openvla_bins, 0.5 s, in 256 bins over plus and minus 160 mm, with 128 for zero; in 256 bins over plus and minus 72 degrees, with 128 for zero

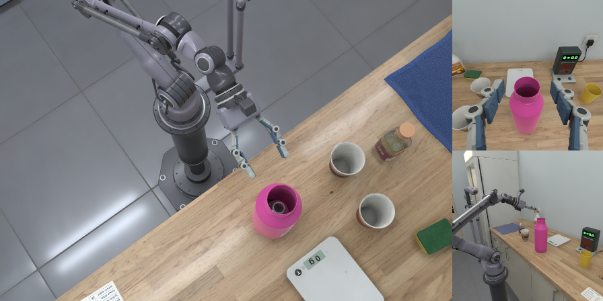R 84 22 1085, 49 86 17, -85 51 -14, 70. Camera 2341, -1 -28 -96

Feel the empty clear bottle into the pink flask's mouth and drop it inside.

done
